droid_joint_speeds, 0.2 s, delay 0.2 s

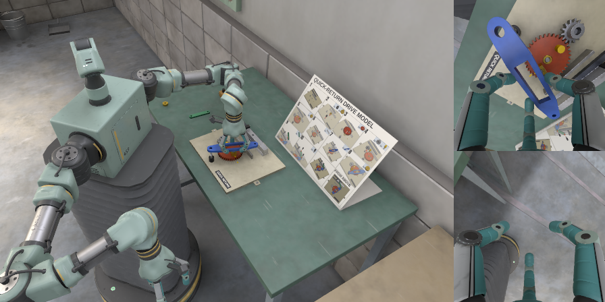R joints 83 75 -73 129 -143 117 -40, 421 -393 135, 30 -15 -94, -60 -79 -7, 75, tips 0 -46 147, 39 23 146, -39 22 146. L joints 73 52 -66 127 -141 132 141, 393 238 85, 0 1 -100, -45 90 1, 53, tips 0 37 147, 29 -17 146, -29 -17 146. Torso joints 369. Base. Camera 706 -729 1057, -24 67 -70, 95 32 -1

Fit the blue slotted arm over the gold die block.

[0.00, 0.00, 0.00, 0.00, 0.00, 0.00, 0.00, 0.47, 0.000, 0.000, 0.000, 0.000, 0.000, 0.000, 0.000, 0.000, 0.000, -0.05, 0.01, -0.02, 0.01, -0.04, -0.03, 0.04, 0.74, 0.000, 0.000, 0.000, 0.000, 0.000, 0.000, 0.000, 0.000, 0.000, 0.000, 0.000, 0.000, 0.00]
